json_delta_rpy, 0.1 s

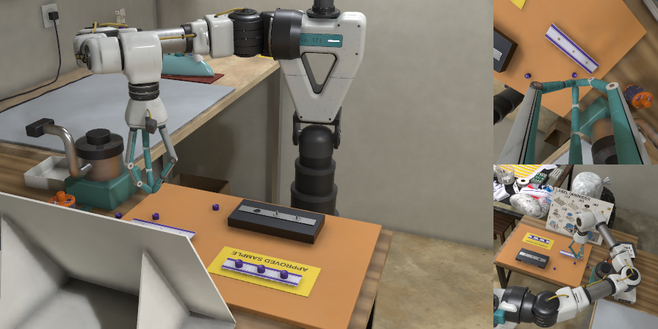R 524 -301 91, 0 0 -100, 0 -100 0, 1, tips 0 -5 199, 5 3 199, -8 4 199. Camera 1480 133 628, -88 -21 -42, -23 97 0

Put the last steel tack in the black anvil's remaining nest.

{"arm": {"position": {"x": -4.7, "y": 23.9, "z": -0.3}}}
